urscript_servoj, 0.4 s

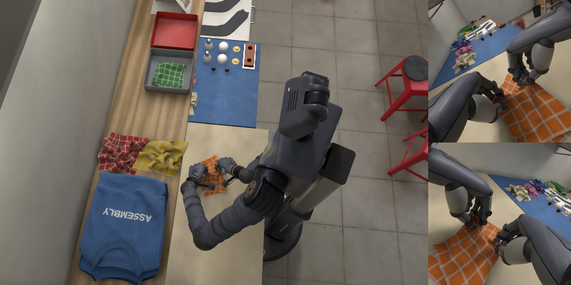R joints -7 3 -62 78 -55 -72 116, 308 13 60, 25 12 -96, 83 -54 15, 0, tips 16 49 121, 22 60 126, 4 57 125, -12 60 121, -28 55 109. L joints 25 32 -73 73 100 -29 -64, 366 60 59, -16 -22 -96, -36 92 -15, 0, tips 19 -47 121, 23 -60 126, 4 -53 123, -12 -52 120, -28 -54 109. Torso joints 931. Base. Camera 97 559 1784, 16 -36 -92, -90 -44 1
servoj([-0.1234, 0.0580, -1.0843, 1.3667, -0.9538, -1.2551, 2.0294]) # right
rq_move(255) # right
set_thumb([0.016, 0.049, 0.121]) # right
set_index([0.022, 0.060, 0.126]) # right
set_middle([0.004, 0.057, 0.125]) # right
set_ring([-0.012, 0.060, 0.121]) # right
set_little([-0.028, 0.055, 0.109]) # right
servoj([0.4298, 0.5558, -1.2739, 1.2779, 1.7461, -0.5038, -1.1155]) # left
rq_move(255) # left
set_thumb([0.019, -0.047, 0.121]) # left
set_index([0.023, -0.060, 0.126]) # left
set_middle([0.004, -0.053, 0.123]) # left
set_ring([-0.012, -0.052, 0.120]) # left
set_little([-0.028, -0.054, 0.109]) # left
set_torso([0.931])
set_base([0.000, 0.000, 0.0000])

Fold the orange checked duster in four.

servoj([-0.1478, 0.1143, -1.0814, 1.5305, -0.9218, -1.2909, 1.9106]) # right
set_thumb([0.017, 0.053, 0.119]) # right
set_index([0.021, 0.050, 0.122]) # right
set_middle([0.004, 0.055, 0.123]) # right
servoj([0.4964, 0.6196, -1.3696, 1.4144, 1.6455, -0.4382, -0.9151]) # left
set_thumb([0.020, -0.070, 0.108]) # left
set_index([0.020, -0.039, 0.117]) # left
set_middle([0.004, -0.048, 0.121]) # left
set_base([0.000, 0.000, -0.0002])
